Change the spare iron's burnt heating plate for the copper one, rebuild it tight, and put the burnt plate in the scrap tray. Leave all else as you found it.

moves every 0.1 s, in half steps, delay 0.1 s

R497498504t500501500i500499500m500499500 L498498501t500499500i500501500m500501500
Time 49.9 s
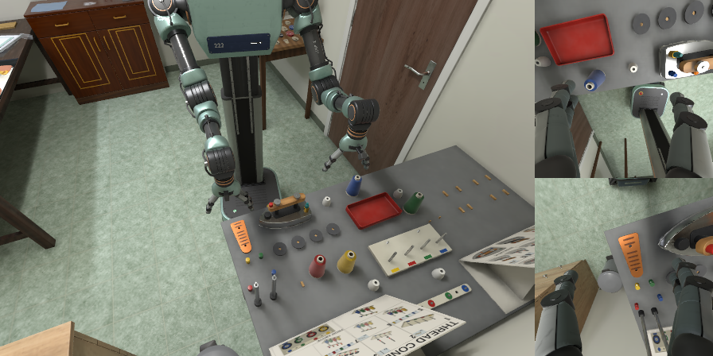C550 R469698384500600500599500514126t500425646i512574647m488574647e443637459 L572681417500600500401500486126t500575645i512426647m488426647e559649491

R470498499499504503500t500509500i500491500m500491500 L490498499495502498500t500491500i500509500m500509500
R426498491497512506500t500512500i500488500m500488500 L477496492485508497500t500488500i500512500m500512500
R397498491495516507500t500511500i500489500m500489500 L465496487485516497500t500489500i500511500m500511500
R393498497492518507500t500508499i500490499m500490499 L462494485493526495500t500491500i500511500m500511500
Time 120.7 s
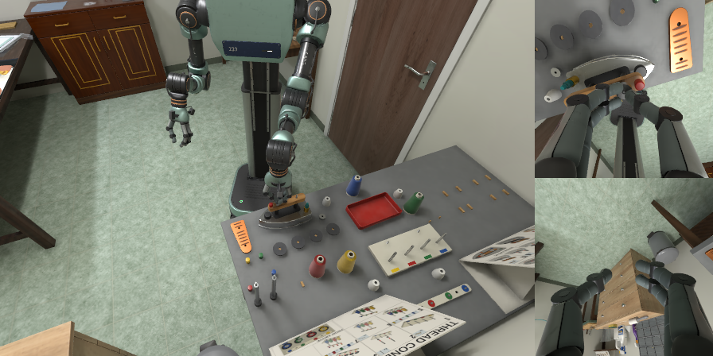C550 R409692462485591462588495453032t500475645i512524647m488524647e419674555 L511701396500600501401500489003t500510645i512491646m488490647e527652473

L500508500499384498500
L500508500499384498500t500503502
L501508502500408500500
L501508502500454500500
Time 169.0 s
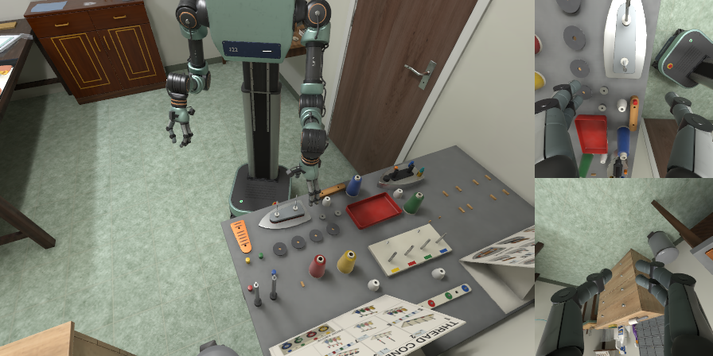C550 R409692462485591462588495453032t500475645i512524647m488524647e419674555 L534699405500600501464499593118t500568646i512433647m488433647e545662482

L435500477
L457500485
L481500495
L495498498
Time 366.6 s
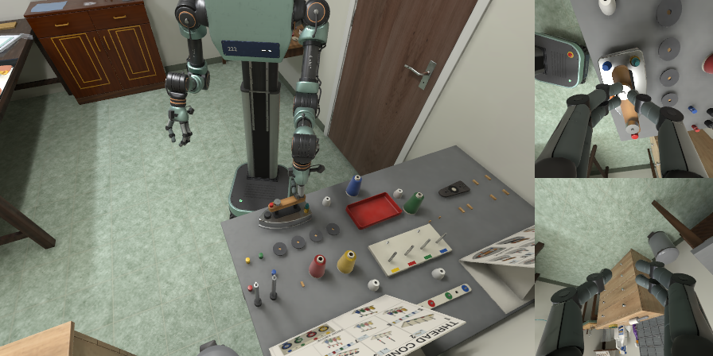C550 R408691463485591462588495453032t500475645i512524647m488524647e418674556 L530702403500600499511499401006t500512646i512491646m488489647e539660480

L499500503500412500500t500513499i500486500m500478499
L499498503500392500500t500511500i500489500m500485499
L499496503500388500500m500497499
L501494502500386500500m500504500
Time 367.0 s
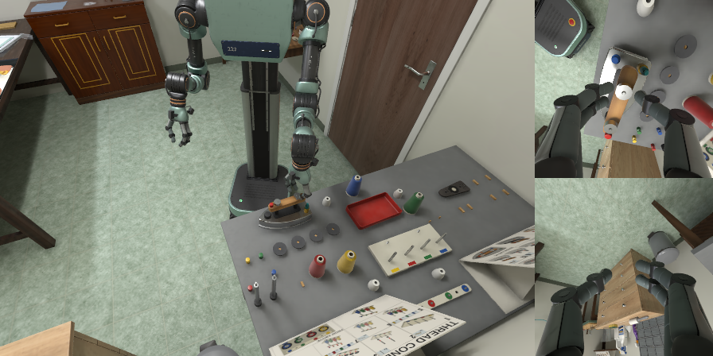C550 R408692463485591462588495453032t500475645i512524647m488524647e418674556 L529702403500600500568499427034t500524645i512477646m488470646e539661481

L501496502498388501500
L501498502498388501500
L501500502500388500500
L501498502500386500500m500501500
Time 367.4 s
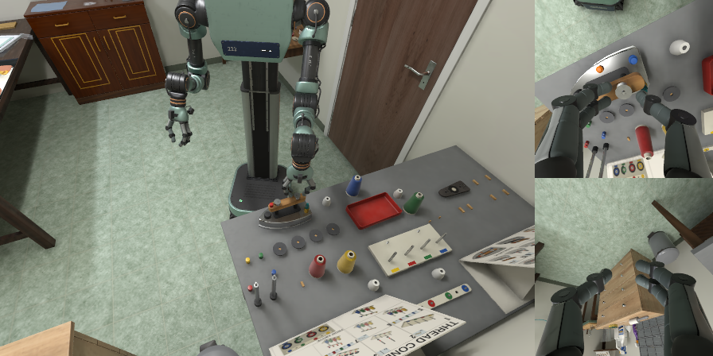C550 R408691463485591462588495453032t500475645i512524647m488524647e418674556 L529701403501600499600500502033t500526646i512476646m488475647e539661481

L499498503500388500500
L499498503500386500500
L501498502500390500500
L501504502498410501500
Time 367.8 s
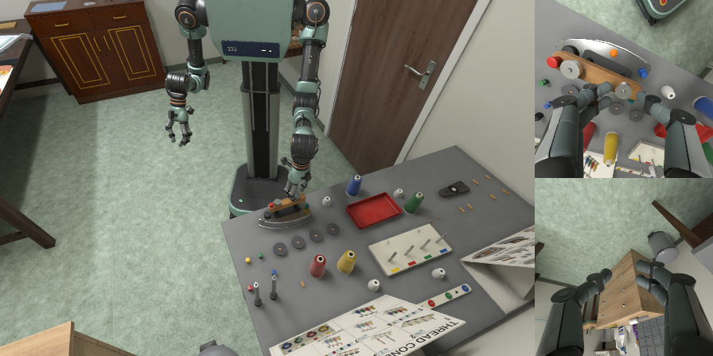C550 R408692463485591462588495453032t500475645i512524647m488524647e418674556 L529701403501600500565499576033t500526646i512476646m488475647e539660480

L501512502498454501500
L502518503500486500500
L502516503
L501512502
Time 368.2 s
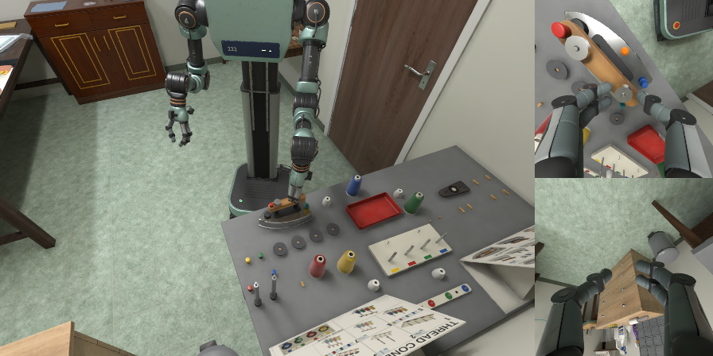C550 R408691463485591462588495453032t500475645i512524647m488524647e418674556 L530705403501600500538499592033t500526646i512476646m488475647e539661481

hold
hold
Lt500496500i500503500m500503500
Lt500488500i500511500m500512500
Lt500492498i500505499m500506499
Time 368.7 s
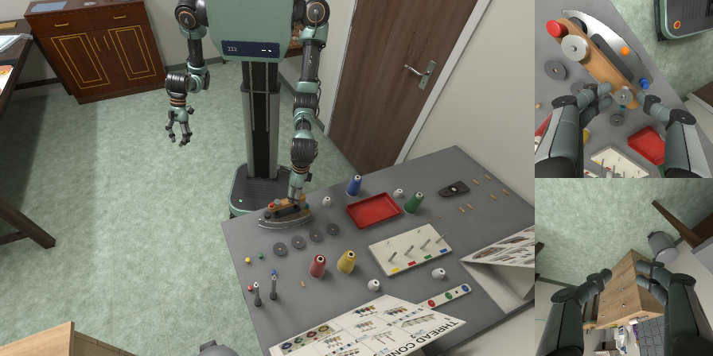C550 R408692463485591462588495453032t500475645i512524647m488524647e418674556 L530706403501600500539500592030t500524646i512477646m488477647e539661481

Lt500480492i500515495m500516495
L500500500t500485493i500510496m500510496
Lt500484494i500512496m500512496
Lt500484494i500512496
Lt500483493i500513496m500512496
L500498500500504500500
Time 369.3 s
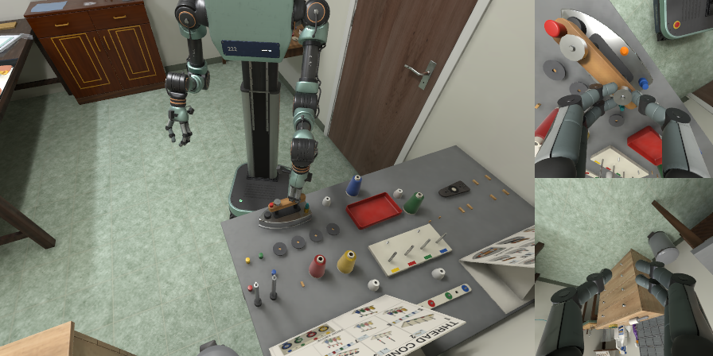C550 R408691463485591462588495453032t500475645i512524647m488524647e418674556 L530706403501600500539499592016t500518645i512484645m488484646e539661481

L500498500500532500500t500481492i500513495m500513495
L500498500501564502500i500514495
L501498502501580502500t500480491i500515495m500513495
L499498503498584501500
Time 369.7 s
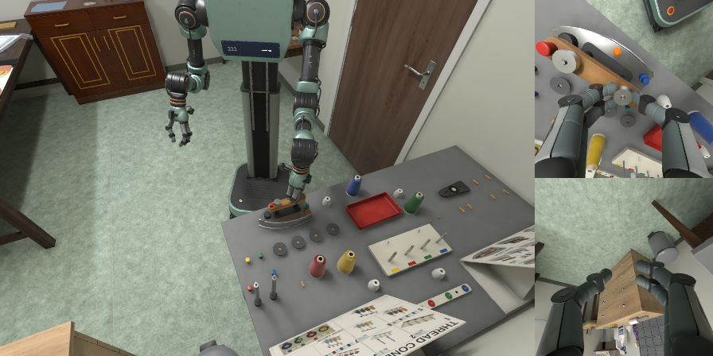C550 R408691463485591462588495453032t500475645i512524647m488524647e418674556 L530706403500600501571499570016t500517645i512484646m488485646e539660481

L499498503498584501500t500479490i500516494m500514494
L499498503500582500500
L499498503500568500500t500477489i500517493m500516494
L499498503500554500500
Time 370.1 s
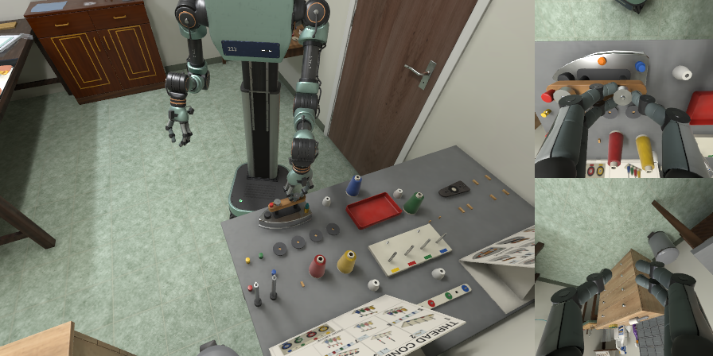C550 R408692463485591462588495453032t500475645i512524647m488524647e418674556 L530706403500600500597500525016t500517644i512484646m488485645e539661481

L499498503500548500500t500476488i500518492m500517493
L497498504500544500500
L497498504500534500500t500475487i500520491m500518492
L497498504500522500500
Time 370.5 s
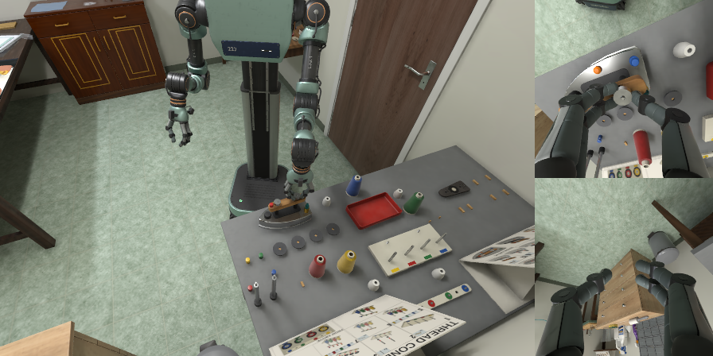C550 R408692463485591462588495453032t500475645i512524647m488524647e418674556 L530706403500600500600500491015t500517644i512484645m488485646e539661481

L497498504502518499500t500473486i500521491m500519491
L499498503500516500500
L499498503500516500500t500472485i500522490m500520491
L498498505500516500500
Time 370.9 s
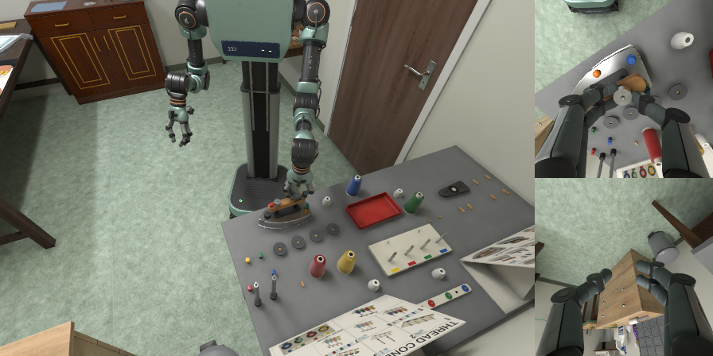C550 R408692463485591462588495453032t500475645i512524647m488524647e418674556 L530706403500600500597500477015t500517644i512484645m488485645e539661481

L498498505500514500500t500471484i500523489m500521490
L500498504500514500500t500470483m500522490
L499498503500496500500
Lt500469482i500525488m500523489
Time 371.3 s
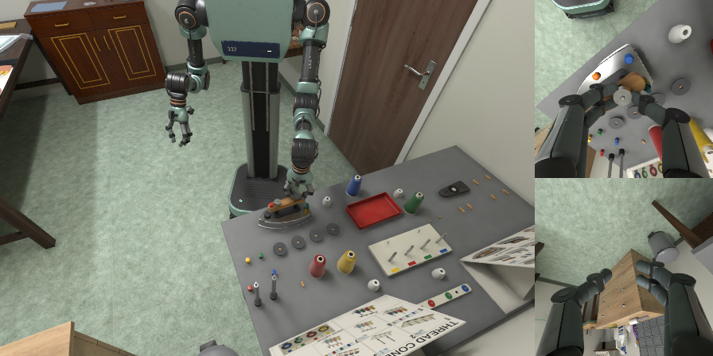C550 R408692463485591463588495453032t500475645i512524647m488524647e418674556 L530706403500600500595500470015t500517644i512484645m488485645e539661481

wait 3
L499496503t500483493i500513495m500512495
Lt500500501i500501500m500501500
L499494503t500501500i500499500m500499500
L499492503t500502500i500498500m500497500
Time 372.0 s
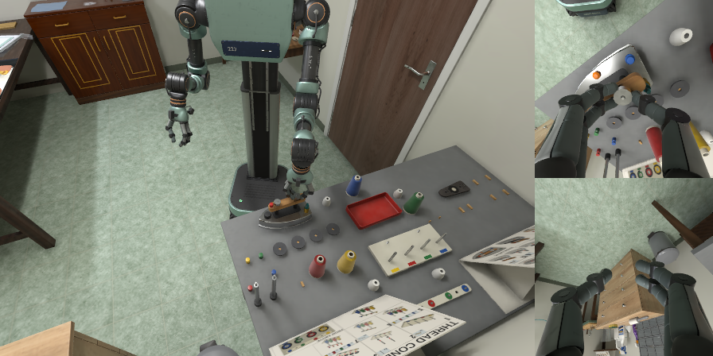C550 R408692463485591462588495453032t500475645i512524647m488524647e418674556 L530706403500600500597500474017t500518645i512483646m488484646e539661481

L501482502t500503499i500497500m500496500
L501468502t500505499i500494500m500493500
L501462502t500506500i500494500m500493500
L501466502t500504501
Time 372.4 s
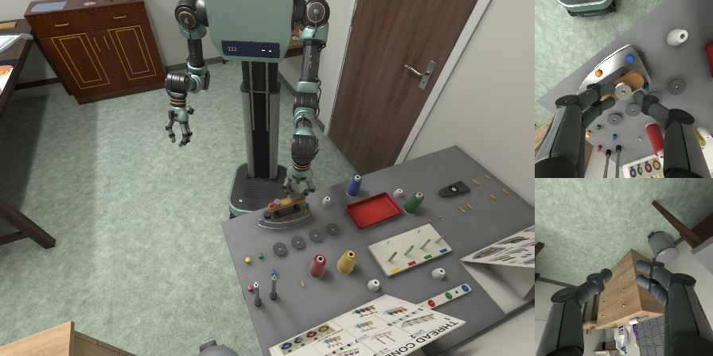C550 R408691463485591462588495453032t500475645i512524647m488524647e418674556 L530701403500600500597500474026t500523645i512479646m488479646e539660480

L501478502i500497501m500497501
hold
hold
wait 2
B500506500
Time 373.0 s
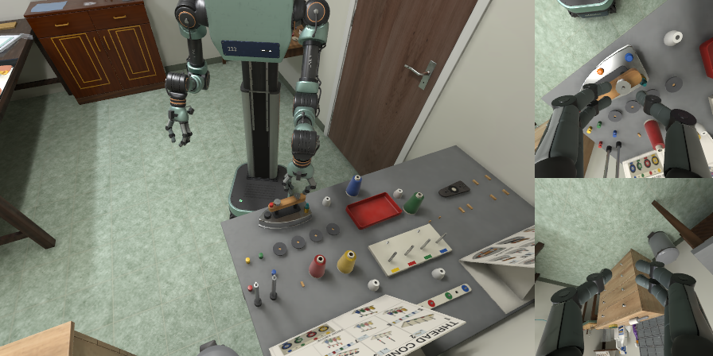C550 R408692463485591462588495453032t500475645i512524647m488524647e418674556 L530698403500600500597500474034t500526646i512475647m488475647e539660479

B499515501
B498527502
B496537503
B496546503
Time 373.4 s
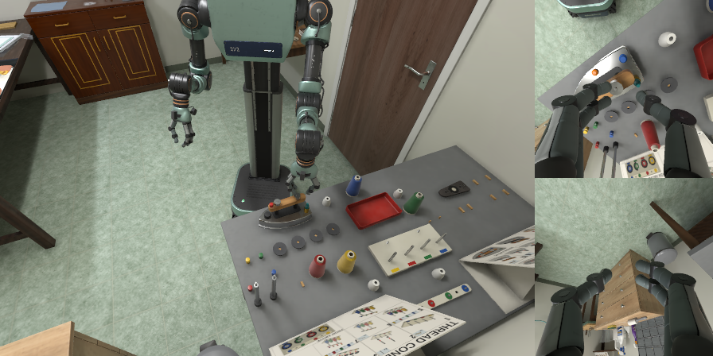C550 R413692463485592462588495453032t500475645i512524647m488524647e424674556 L535698403501600500597499474034t500526646i512475647m488475647e545660479

B495554504
B495559504
B494564504
B494565504
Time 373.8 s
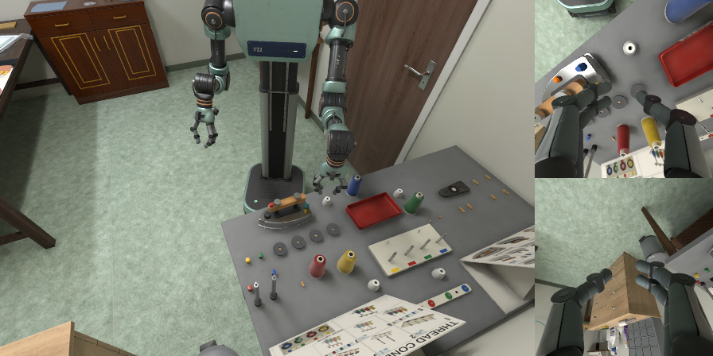C550 R438692461485591462589495454032t500475645i512524647m488524647e447674555 L560698403501600500597499476034t500526646i512475647m488475647e569660479

B494568505
B495564505
B495560504
L495498503500500500500 B495557504
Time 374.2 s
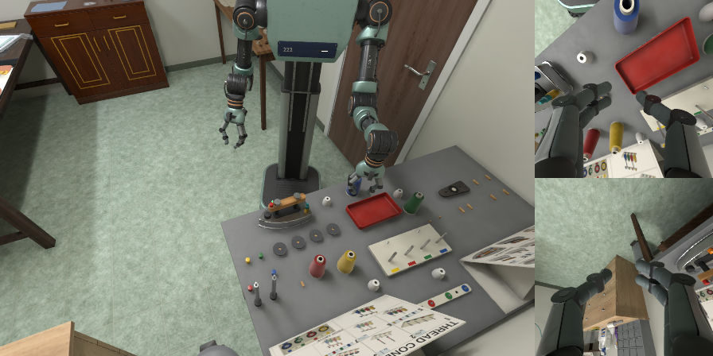C550 R469691460486591462589495455032t500475645i512524647m488524647e475674553 L592698403500600500597500477034t500526646i512475647m488475647e598660480

B496548503
B497541503
B497531502
B498520502
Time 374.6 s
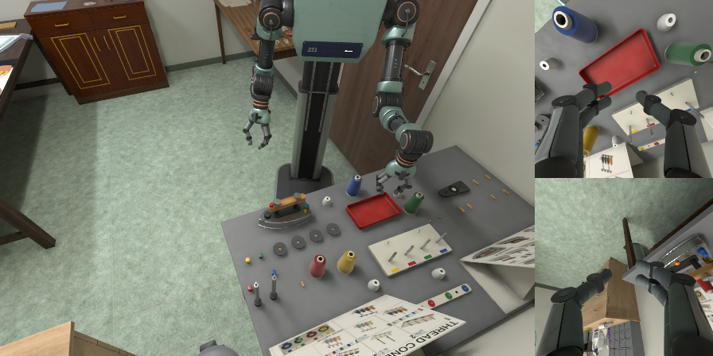C550 R492691459486591462590496456032t500475645i512524647m488524647e497674552 L615698403500600500598500478034t500526646i512475647m488475647e621660480

L494496501 B499509501
hold
hold
hold
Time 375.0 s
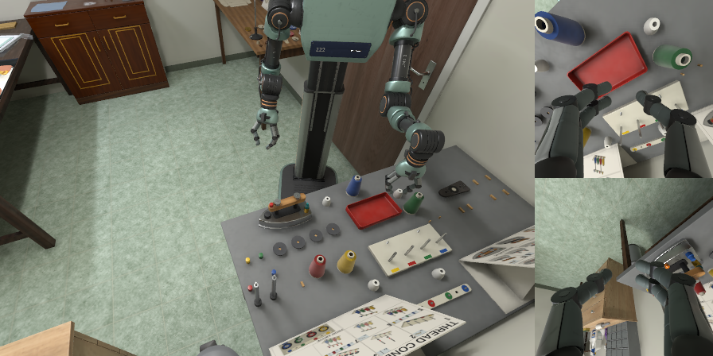C550 R497691459486591462590495456032t500475645i512524647m488524647e502674552 L621698403500600500598500478034t500526646i512475647m488475647e627660480

hold
hold
L517500506500490500500t500506500i500494500m500494500
L530504513500478500500t500512500i500488500m500489500
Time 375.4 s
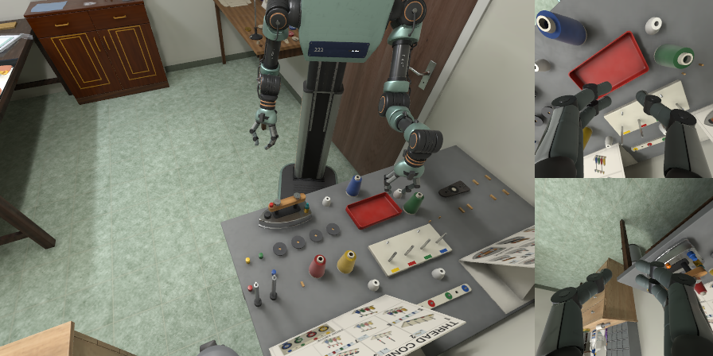C550 R497691459486591462590495456032t500475645i512524647m488524647e503674552 L620698403500600500598500478034t500526646i512475647m488475647e627660480

L550508520500462500500
L572510527500448500500
L588512531498436501500
L595514535499432503500
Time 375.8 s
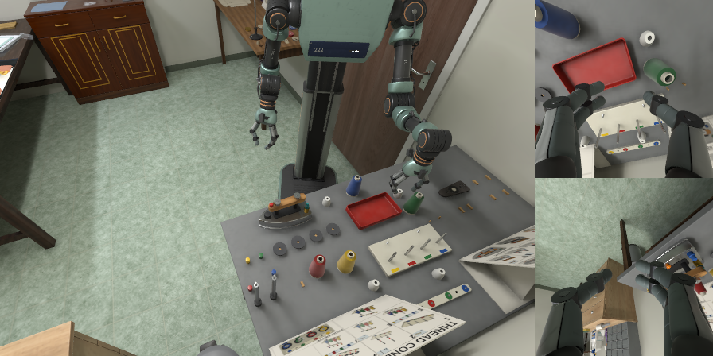C550 R497692459486591462590495456032t500475645i512524647m488524647e503674552 L631700407501600500600499505055t500537646i512465647m488465647e635662484

L596516534501430502500
L596514534500428500500
L596514534500428500500m500499500
L595516535500430500500
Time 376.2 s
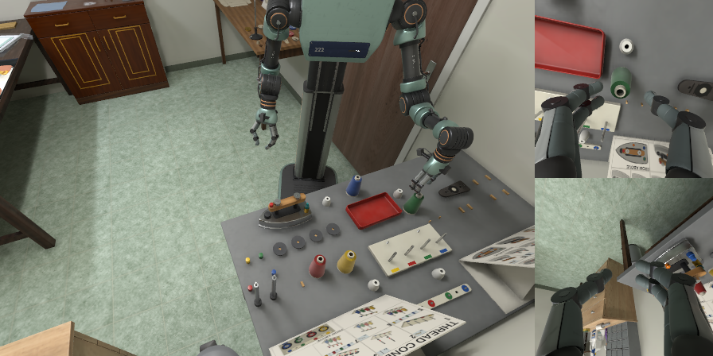C550 R497691459486591462590495456032t500475645i512524647m488524647e503674552 L654704415500600500580500560056t500537646i512464647m488464647e659662493

L595520535500430500500
L594526533500430500500
L591532532500432500500
L590538535500432500500
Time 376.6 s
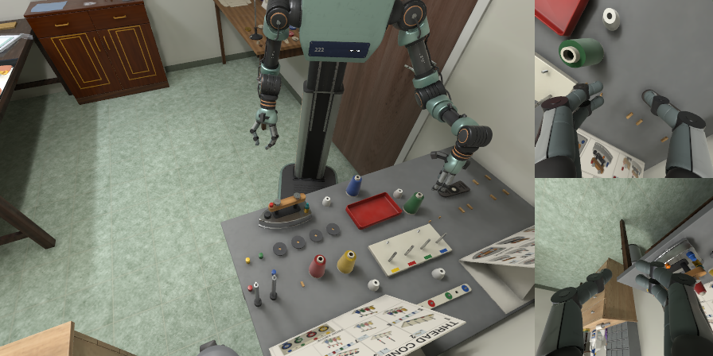C550 R497691459486591462590495456032t500475645i512524647m488524647e503674552 L672708420500600500546500589057t500538646i512464647m488464647e671659500

L586538532500436500500
L585538530500436500500
L580534529500440500500
L572530527499446498500
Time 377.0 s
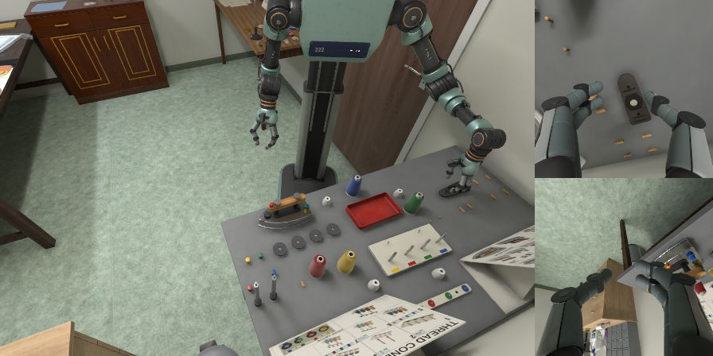C550 R497691459486591462590495456032t500475645i512524647m488524647e503674552 L692717427499600500497500600057t500538646i512464647m488464647e682654506

L553522521499460498500
L534514516500474500500
L516506509500486500500
hold
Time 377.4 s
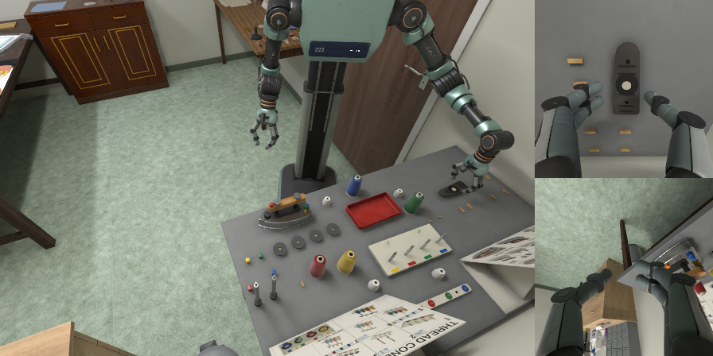C550 R497691459486591462590495456032t500475645i512524647m488524647e503674552 L704723431499600500466499594057t500538646i512464647m488464647e686651507

hold
hold
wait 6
L497498502
hold
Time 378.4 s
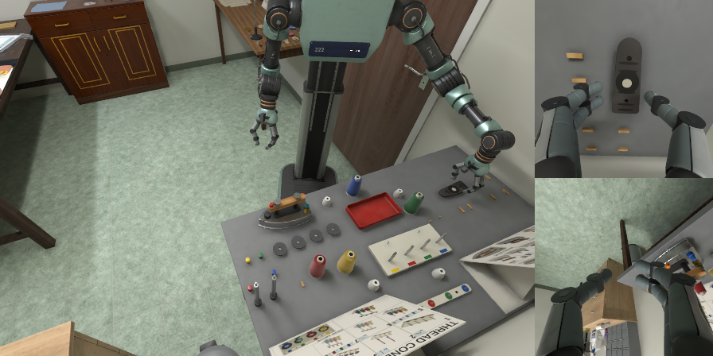C550 R497691459486591462590495456032t500475645i512524647m488524647e503674552 L705723431500600500464500593057t500538646i512464647m488464647e686650508

hold
hold
L497508504
L497520506
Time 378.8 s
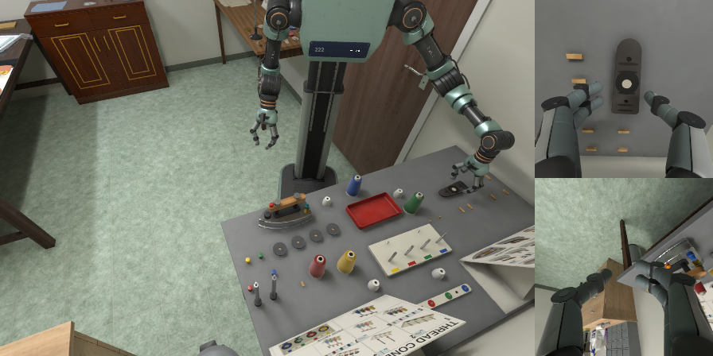C550 R497691459486591462590495456032t500475645i512524647m488524647e503674552 L705723431500600500464500593057t500538646i512464647m488464647e686651508

L496532509499500498500
L495540507
L496536505
L498524501
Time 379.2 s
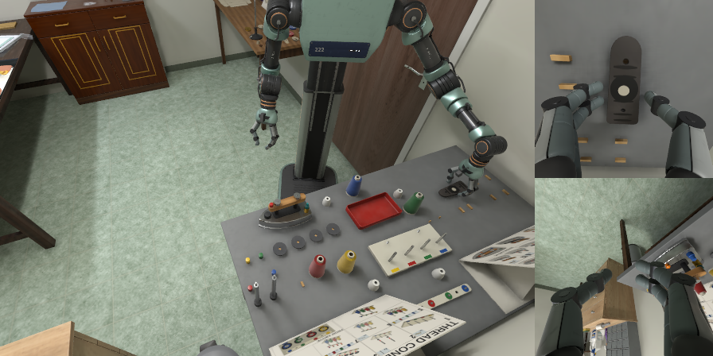C550 R497691459486591462590495456032t500475645i512524647m488524647e503674552 L704731433500600500464500593057t500538646i512464647m488464647e684653507

L497512504
hold
hold
hold
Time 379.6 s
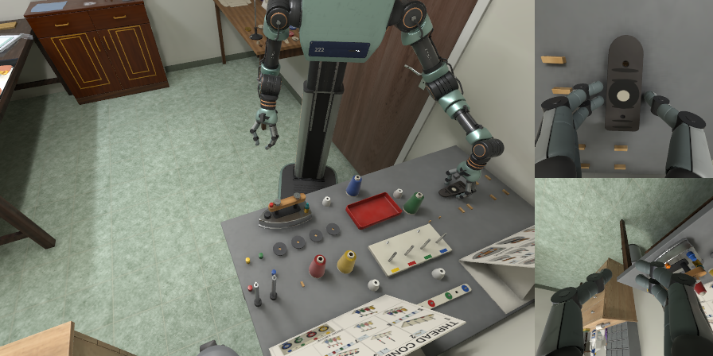C550 R497691459486591462590495456032t500475645i512524647m488524647e503674552 L704734433500600500464500593057t500538646i512464647m488464647e682654507

Lt500496500i500504500m500504500
Lt500488500i500512500m500512500
Lt500488500i500512500m500512500
Lt500488500i500512500m500512500
Lt500489497i500507498m500509498
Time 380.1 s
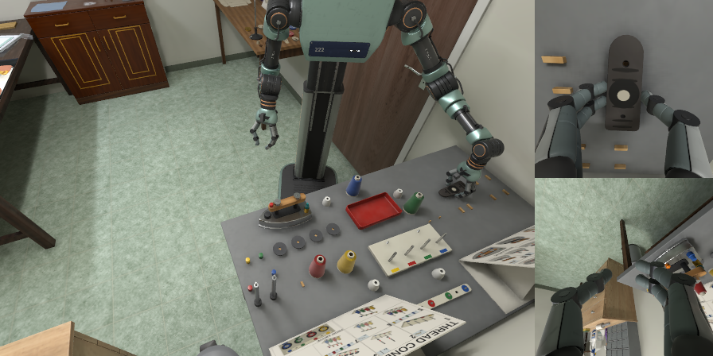C550 R497691459486591462590495456032t500475645i512524647m488524647e503674552 L704733433500600500464500593044t500531647i512471648m488469648e682654507

Lt500477491i500516494m500518494
Lt500467485i500523491m500526490
Lt500469486m500526491
Lt500467486i500526492m500528491
hold
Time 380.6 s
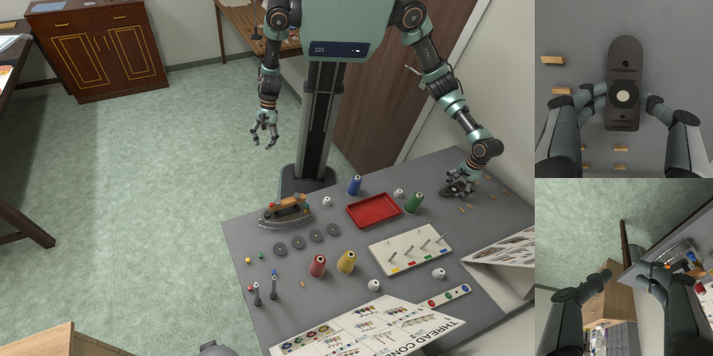C550 R497691459486591462590495456032t500475645i512524647m488524647e503674552 L704734433500600500464500593042t500529645i512471646m488469647e682654507

L498494501t500468487
L500480500
L497460499
L485442497
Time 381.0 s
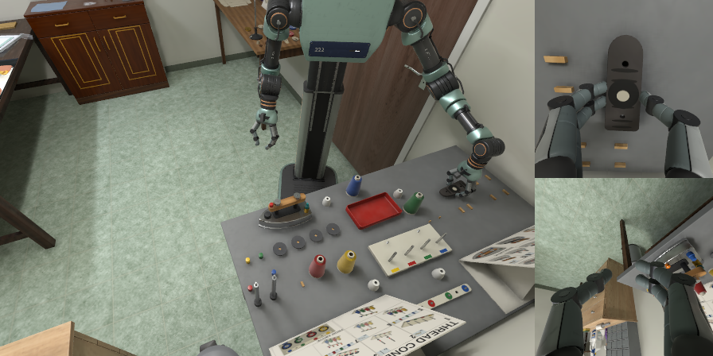C550 R497691459486591462590495456032t500475645i512524647m488524647e503674552 L704731432500600500464500593042t500529645i512471647m488469647e682654507

L465434494
L438434484
L416442476
L404444471
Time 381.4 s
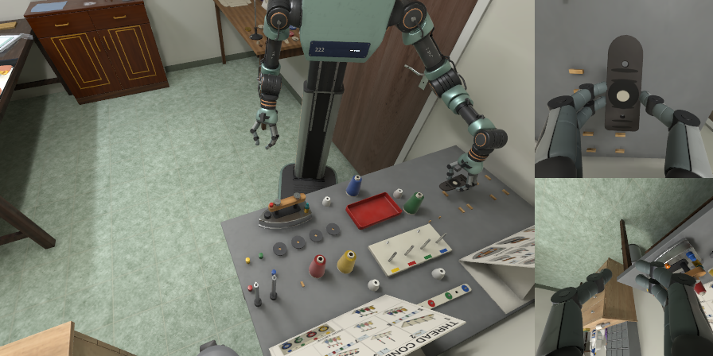C550 R497691459486591462590495456032t500475645i512524647m488524647e503674552 L695719430500600499464501593042t500529645i512471647m488469647e685652509

L402444472
L399450471
L397460470
L394476470
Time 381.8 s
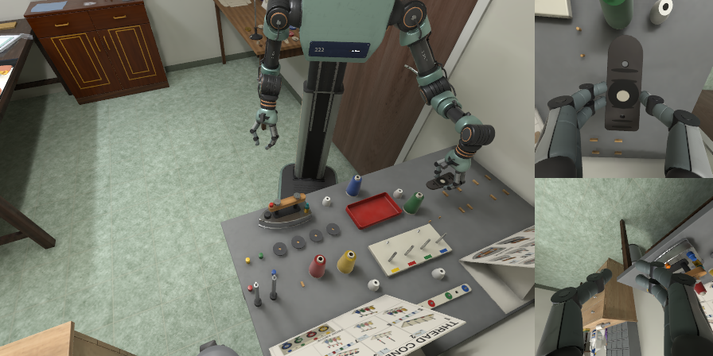C550 R497691459486591462590495456032t500475645i512524647m488524647e503674552 L673709423500600500464501593042t500529645i512471647m488469647e676658504

L393488468
L391494469
L389496468
L391498469
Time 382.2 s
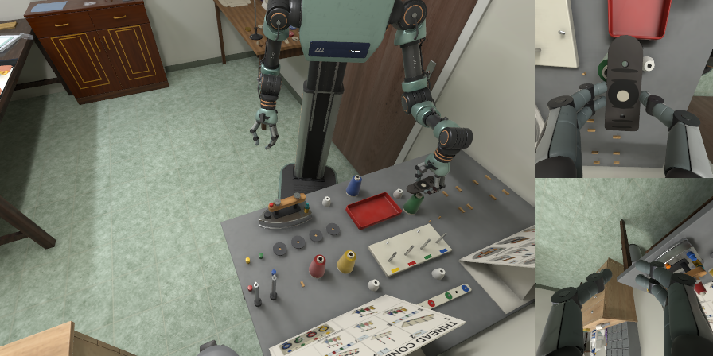C550 R497691459486591462590495456032t500475645i512524647m488524647e503674552 L650707416500600500464500593042t500529645i512471647m488469647e656664495

L391498469
L397510470
L407526472
L421548477
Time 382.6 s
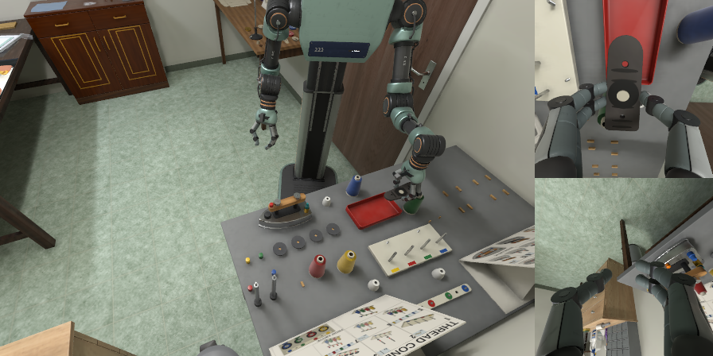C550 R497692459486591462590495456032t500475645i512524647m488524647e503674552 L627709409500600500464500593042t500529645i512471647m488469647e635665488

L438562484
L458554491
L472536495
L487516498
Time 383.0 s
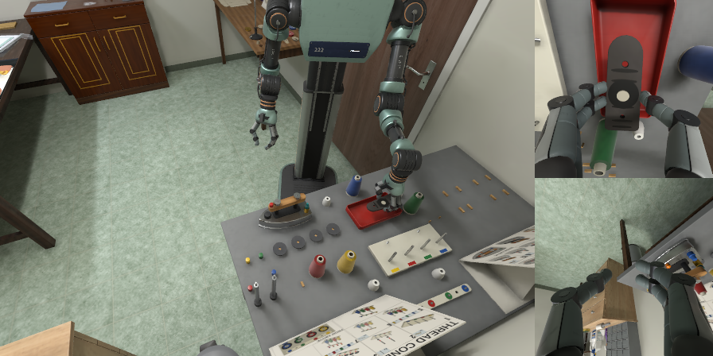C550 R497692459486591462590495456032t500475645i512524647m488524647e503674552 L615722405501600500464500593042t500529645i512471647m488469647e623662485

hold
hold
hold
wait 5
L504496503
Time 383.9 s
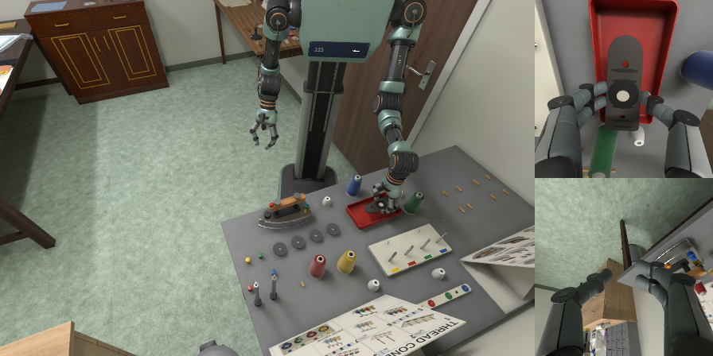C550 R497692459486591462590495456032t500475645i512524647m488524647e503674552 L614723405500600500464500593042t500529645i512471647m488469647e623662485

hold
hold
hold
L502506508
L504518511
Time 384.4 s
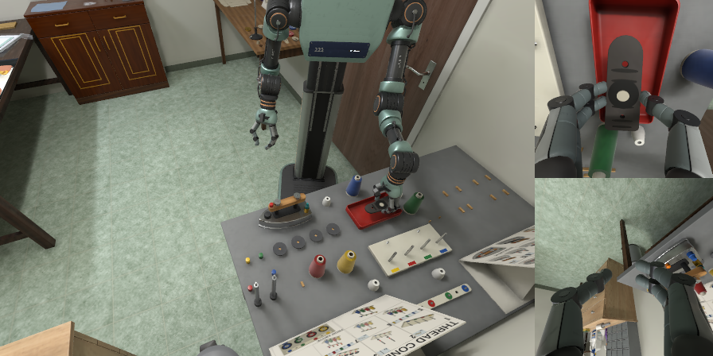C550 R497692459486591462590495456032t500475645i512524647m488524647e503674552 L615723405500600500464500593042t500529645i512471647m488469647e623662485

L505526513
L506528510500498500500
L504524507
L501516502
